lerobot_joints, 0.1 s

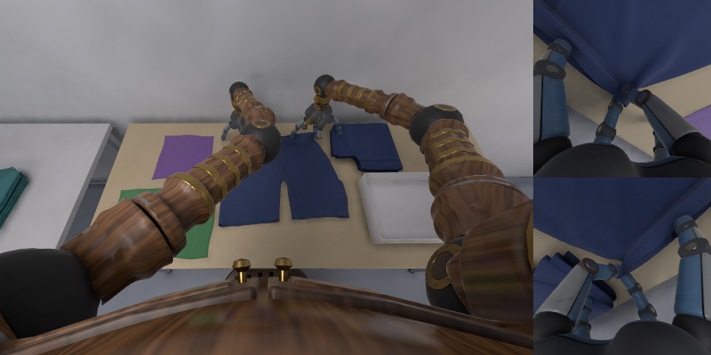R joints 34 69 -102 64 71 -74 37, 789 -272 855, -1 -8 -100, 100 -1 -1, 0, tips 0 -11 173, 118 0 177, 1 9 172, -116 0 177. L joints -41 68 102 54 -78 -68 -18, 796 80 828, 0 0 -100, -100 1 0, 0, tips 0 11 183, 116 0 177, 0 -8 183, -116 0 177. Torso joints 480. Base. Camera 104 -5 1705, 46 -1 -89, -3 -100 0
{"right_j1.pos": 33.7, "right_j2.pos": 68.8, "right_j3.pos": -101.9, "right_j4.pos": 64.1, "right_j5.pos": 71.4, "right_j6.pos": -73.6, "right_j7.pos": 36.9, "right_grip.pos": 0, "right_thumb_x.pos": 0.0, "right_thumb_y.pos": -10.7, "right_thumb_z.pos": 173.5, "right_index_x.pos": 117.6, "right_index_y.pos": 0.3, "right_index_z.pos": 176.7, "right_middle_x.pos": 1.2, "right_middle_y.pos": 8.7, "right_middle_z.pos": 171.8, "right_ring_x.pos": -115.7, "right_ring_y.pos": 0.0, "right_ring_z.pos": 176.9, "left_j1.pos": -40.6, "left_j2.pos": 67.7, "left_j3.pos": 102.1, "left_j4.pos": 53.9, "left_j5.pos": -77.5, "left_j6.pos": -67.7, "left_j7.pos": -18.5, "left_grip.pos": 0, "left_thumb_x.pos": 0.0, "left_thumb_y.pos": 10.8, "left_thumb_z.pos": 182.9, "left_index_x.pos": 115.9, "left_index_y.pos": -0.2, "left_index_z.pos": 177.2, "left_middle_x.pos": 0.2, "left_middle_y.pos": -7.7, "left_middle_z.pos": 182.8, "left_ring_x.pos": -115.9, "left_ring_y.pos": 0.0, "left_ring_z.pos": 176.8, "t1.pos": 479.6, "forward.pos": 0.0, "left.pos": 0.0, "turn_left.pos": 0.0}

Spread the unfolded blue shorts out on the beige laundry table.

{"right_j1.pos": 33.8, "right_j2.pos": 68.9, "right_j3.pos": -102.0, "right_j4.pos": 64.1, "right_j5.pos": 71.3, "right_j6.pos": -73.6, "right_j7.pos": 36.9, "right_grip.pos": 0, "right_thumb_x.pos": 0.0, "right_thumb_y.pos": 7.2, "right_thumb_z.pos": 160.5, "right_index_x.pos": 117.7, "right_index_y.pos": 0.5, "right_index_z.pos": 176.6, "right_middle_x.pos": 0.3, "right_middle_y.pos": -16.6, "right_middle_z.pos": 152.0, "right_ring_x.pos": -115.8, "right_ring_y.pos": 0.0, "right_ring_z.pos": 176.9, "left_j1.pos": -40.3, "left_j2.pos": 67.6, "left_j3.pos": 101.7, "left_j4.pos": 53.1, "left_j5.pos": -77.8, "left_j6.pos": -67.6, "left_j7.pos": -18.0, "left_grip.pos": 0, "left_thumb_x.pos": 0.0, "left_thumb_y.pos": -3.8, "left_thumb_z.pos": 172.4, "left_index_x.pos": 134.9, "left_index_y.pos": -0.2, "left_index_z.pos": 165.6, "left_middle_x.pos": 0.2, "left_middle_y.pos": 10.2, "left_middle_z.pos": 169.3, "left_ring_x.pos": -131.7, "left_ring_y.pos": 0.0, "left_ring_z.pos": 168.7, "t1.pos": 479.5, "forward.pos": 0.1, "left.pos": 0.0, "turn_left.pos": 0.0}
